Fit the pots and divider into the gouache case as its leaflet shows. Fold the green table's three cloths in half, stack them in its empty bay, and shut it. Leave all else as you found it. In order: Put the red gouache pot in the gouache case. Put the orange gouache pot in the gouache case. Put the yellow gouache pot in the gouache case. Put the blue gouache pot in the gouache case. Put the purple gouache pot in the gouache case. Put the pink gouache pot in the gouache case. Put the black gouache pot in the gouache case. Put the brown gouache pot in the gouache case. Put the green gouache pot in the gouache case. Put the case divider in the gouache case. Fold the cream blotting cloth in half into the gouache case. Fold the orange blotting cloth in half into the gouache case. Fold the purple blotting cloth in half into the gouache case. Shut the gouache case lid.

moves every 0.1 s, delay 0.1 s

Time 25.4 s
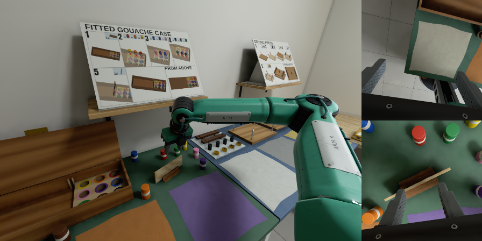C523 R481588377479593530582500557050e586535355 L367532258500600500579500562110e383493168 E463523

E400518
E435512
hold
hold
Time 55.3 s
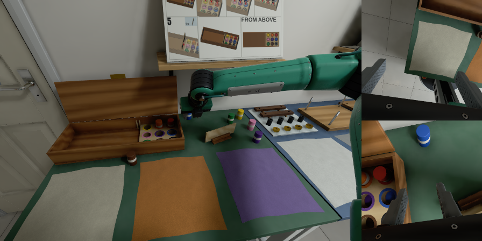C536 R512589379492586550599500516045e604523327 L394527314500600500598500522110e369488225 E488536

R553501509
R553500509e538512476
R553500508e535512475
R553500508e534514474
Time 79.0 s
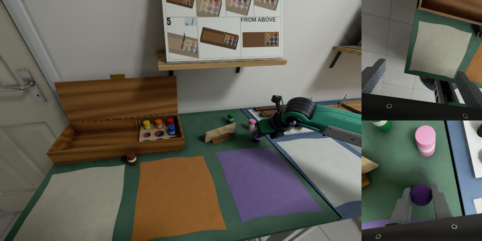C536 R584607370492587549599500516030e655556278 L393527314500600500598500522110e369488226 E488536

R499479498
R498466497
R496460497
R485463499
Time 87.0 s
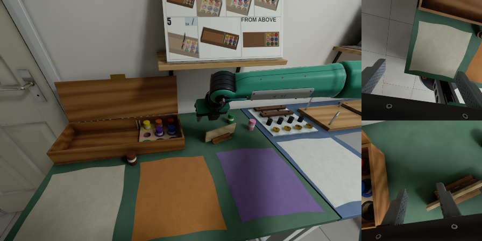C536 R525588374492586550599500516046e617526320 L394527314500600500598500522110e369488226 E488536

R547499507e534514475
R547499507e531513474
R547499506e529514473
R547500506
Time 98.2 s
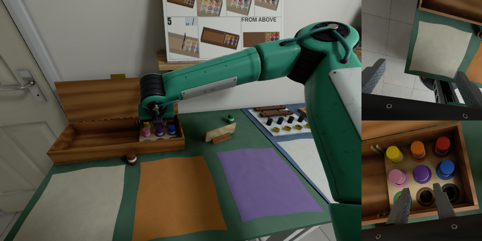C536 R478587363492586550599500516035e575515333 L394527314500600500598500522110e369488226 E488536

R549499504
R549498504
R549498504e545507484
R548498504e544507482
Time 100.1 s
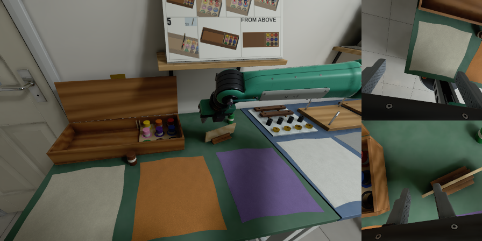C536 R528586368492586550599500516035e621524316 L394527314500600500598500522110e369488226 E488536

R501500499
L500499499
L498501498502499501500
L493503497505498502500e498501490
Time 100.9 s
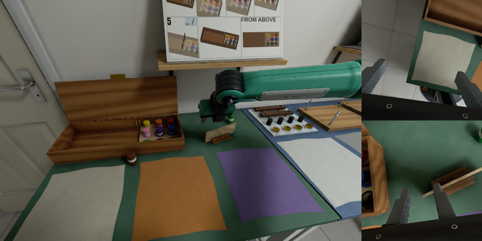C536 R528586368492586550599500516035e621524316 L388530312494599513597502525110e368489218 E488536

L485513492518499505500e494511462
R500499499 L488514492518501505500e493515462
L492514493518503504500e493517464
L498513494517504503500e494518467
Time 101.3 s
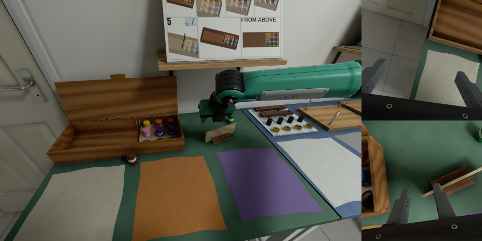C536 R528586368492586550599500516035e621524316 L382536309487592537597503526110e365494202 E488536

L503512494516505502500e494519471
L508510495514505502500e494518476
L509507496512505501500e495515482
L509505497509504500500e497512487
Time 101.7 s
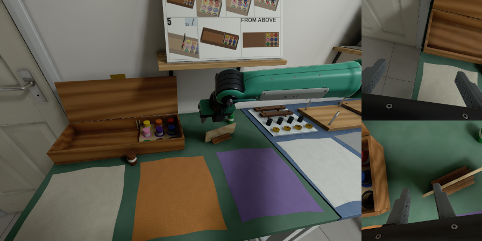C536 R528586368492586550599500516035e621524316 L383541308487582556598501520110e362502189 E488536

L506503498506503500500e498507493
L504501499
hold
hold
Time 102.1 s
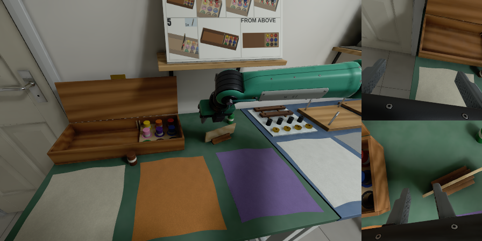C536 R528586368492586550599500516035e621524317 L386543308490576564599500516110e361506185 E488536

hold
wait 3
L501498498
hold
hold
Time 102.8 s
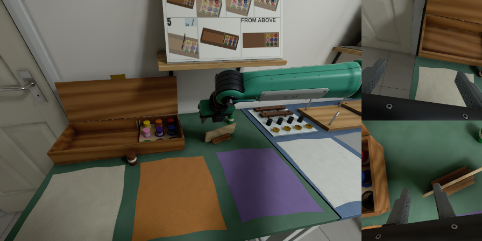C536 R528586368492586550599500516035e621524317 L386543307490577563599500516110e361506185 E488536

hold
Le496505503
Le485518508
Le476530514
Le474534518
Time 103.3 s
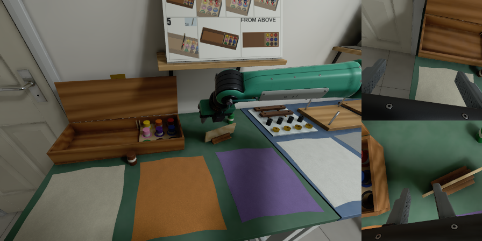C536 R528586368492586550599500516035e621524317 L386542307490577564599500516110e359509186 E488536

Le476534519
Le479532520
Le483529519
Le486525518
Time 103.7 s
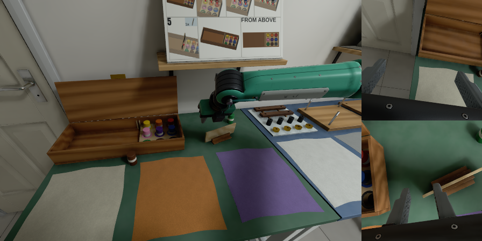C536 R528586368492586550599500516035e621524316 L386542307490577563599500516110e349523194 E488536

Le489521516
Le491518514
Le493516513
Le494514512
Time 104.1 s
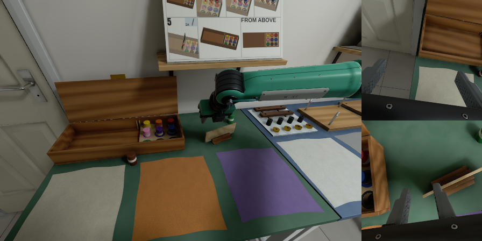C536 R528586368492586550599500516035e621524316 L386542307490577563599500516110e344533200 E488536

Le494514511
Le496510510
Le497508508
Le497508508
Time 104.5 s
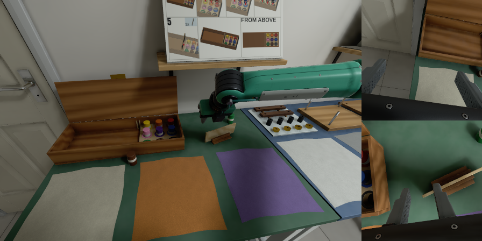C536 R528586368492586550599500516035e621524316 L386542307490577563599500516110e342539205 E488536

Le497509508
L500499499
Le498507507
hold
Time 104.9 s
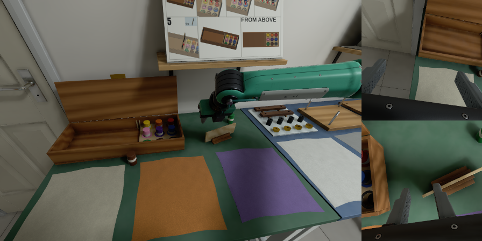C536 R528586368492586550599500516035e621524316 L386542307490577563599500516110e341542207 E488536

Le498508509
hold
Le498507507
hold
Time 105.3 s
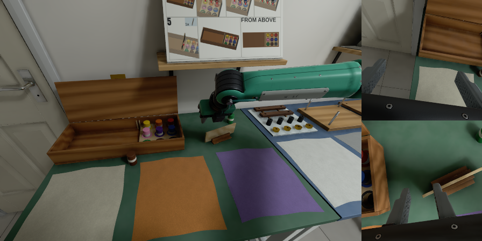C536 R528586368492586550599500516035e621524316 L386543307490577563599500516110e340545210 E488536

Le499506508
hold
Le499505506
hold
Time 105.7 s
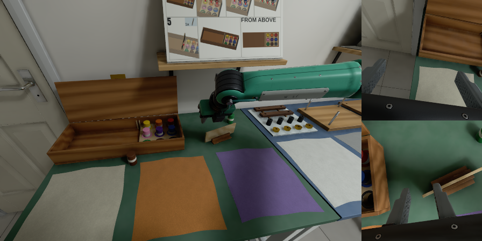C536 R528586368492586550599500516035e621524316 L386542307490577563599500516110e339548212 E488536

hold
hold
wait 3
L502499498
L502499498500500499500
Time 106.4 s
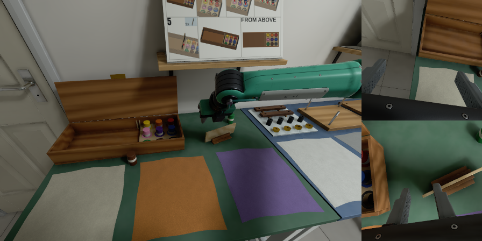C536 R528586368492586550599500516035e621524316 L386542307490577563599500516110e339548213 E488536

L502500498
L502500498500501499500
L503500497
L503499497500501499500e501497497
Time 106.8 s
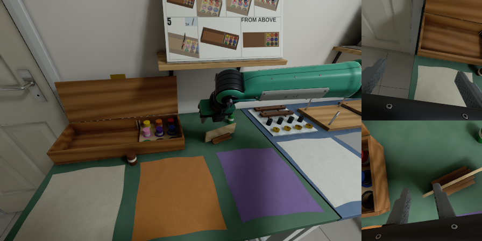C536 R528586368492586550599500516035e621524316 L386543307491577563599499515110e339549212 E488536

L503500497e500498495
L503500497500500498500e501497496
L504501496500501498500e501499497
L504500496500501498500e501498496
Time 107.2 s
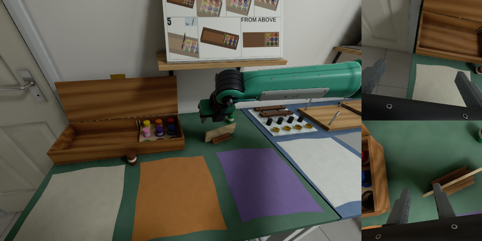C536 R528586368492586550599500516035e621524316 L387543306493577563599497515110e339548211 E488536

L504501496500501497500e501499495
L504500496500501497500e501499495
L505501495499501497500e500500495
L505501495499501497500e500500495
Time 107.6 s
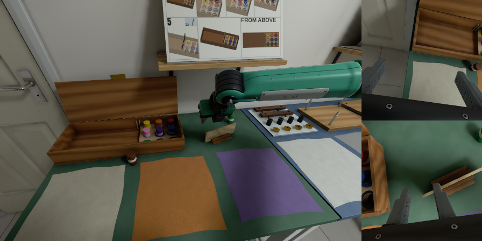C536 R528586368492587550599500516035e621524316 L389544304497578563599493513110e340548208 E488536

L506501495500501496500e500502494
L506501495500502496500e501501495
L507502495500502496500e501501495
L507502495500501496500e501501496
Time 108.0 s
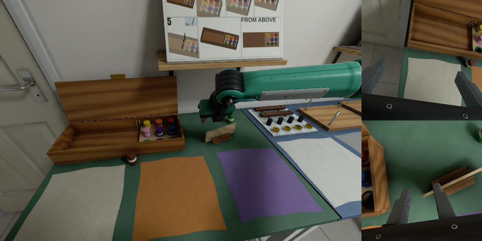C536 R528586368492586550599500516035e621524316 L391545303503578562599488511110e340549206 E488536

L507502495500501495500e501502495
L508502495500502495500e501502495
L509501495500503495500e500504496
L510502495500503494500e500505495
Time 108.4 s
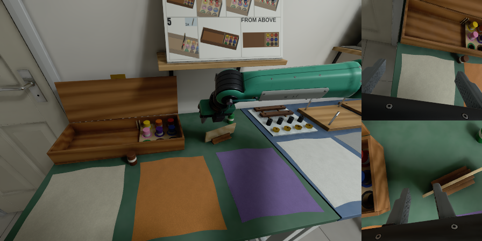C536 R528586368492586550599500516035e621524316 L393546301508578562598482509110e340550203 E488536

L510502496499502493500e500503496
L510501495500502493500e501504497
L511502495500503494500e500506497
L512501495500503494500e499507498
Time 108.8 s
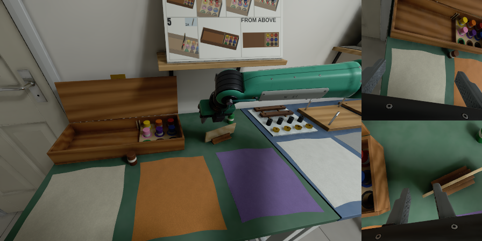C536 R528586368492587550599500516035e621524316 L398547300519576562596472506110e340552202 E488536

L513501496500503493500e500504499
L514501496500504492500e500505499
L515499496500504492500
L515499496500504493500
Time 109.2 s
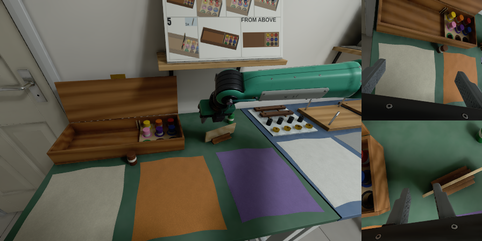C536 R528586368492587550599500516035e621524316 L402548298528574561593463501110e340555201 E488536

L516499496500504493500
L517499496500504492500
L517499496499505492500
L517498495499505493500e500501501
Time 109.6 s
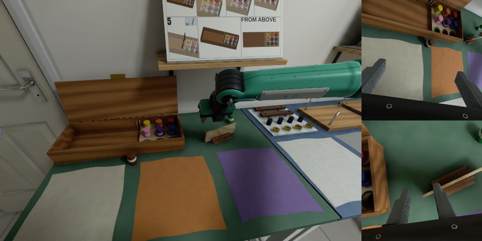C536 R528585368492586550599500516035e621524316 L409547297540571558588453496110e340557202 E488536

L518497495500505493500e499500500
L518497496500505493500e500497499
L516498499499504493500e501489496
L513498501499503494500e503477488
